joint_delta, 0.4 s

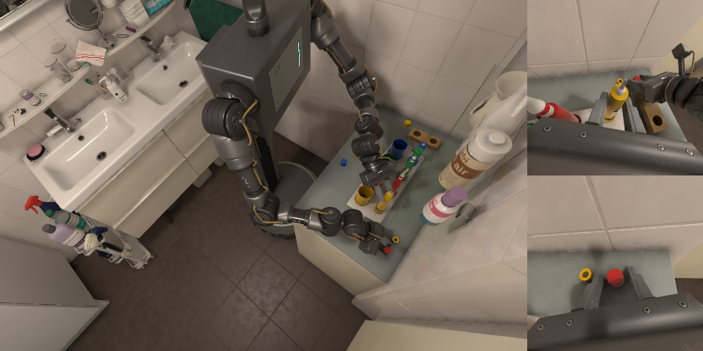R joints 14 16 -21 84 -6 -49 30, 631 -261 21, 71 2 -71, 2 -100 -1, 46. L joints 39 5 -68 92 -12 -60 55, 557 -112 141, 63 -43 -64, -57 -82 -1, 27. Torso joints 883. Base. Camera 470 -590 1093, -34 34 -88, 87 47 -16

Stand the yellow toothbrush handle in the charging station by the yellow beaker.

L501500466479552511492494 B500500500
